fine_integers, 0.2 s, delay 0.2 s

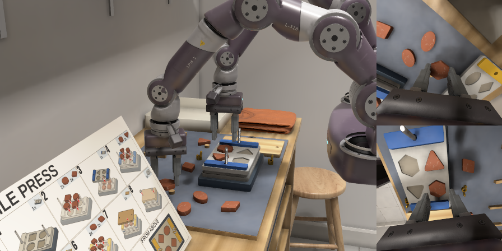R 431 -37 105, 0 0 -100, 100 6 0, 45. L 516 216 70, 1 -1 -100, 91 42 1, 40. Base. Camera 151 1191 548, 29 -91 -31, -95 -30 -1
43150,-3727,10529,21531,22858,-84,4528,51606,21583,7010,16853,26340,16,4018,0,0,0

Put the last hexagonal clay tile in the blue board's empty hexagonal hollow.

47894,-10536,11758,15222,27422,-179,5528,46887,15558,14983,18668,25208,-64,3668,9,-1,0
